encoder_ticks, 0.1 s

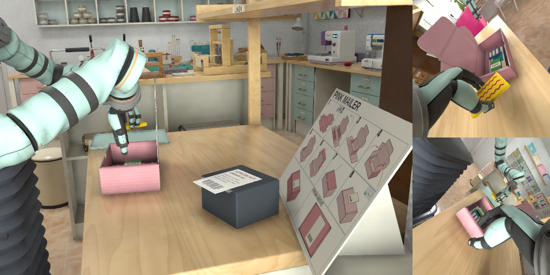R joints 33 49 -13 109 127 -107 -23, 424 -199 923, 7 10 -99, -14 99 9, 34, tips 13 16 105, 17 63 105, 3 63 105. L joints 32 55 -27 118 94 -81 10, 432 176 884, 0 1 -100, -47 88 1, 35, tips 13 -15 104, 18 -63 105, 4 -63 105. Torso joints 241. Base. Camera 458 -1001 1142, 17 95 -26, 98 -18 -3
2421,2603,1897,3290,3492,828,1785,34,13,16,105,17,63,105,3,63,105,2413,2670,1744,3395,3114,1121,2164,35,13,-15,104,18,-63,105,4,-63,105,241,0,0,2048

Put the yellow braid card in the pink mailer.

2421,2603,1898,3290,3493,829,1785,34,13,16,105,17,63,105,3,63,105,2488,2601,1680,3363,3137,1086,2132,20,14,-32,101,17,-52,103,4,-57,103,241,0,0,2048
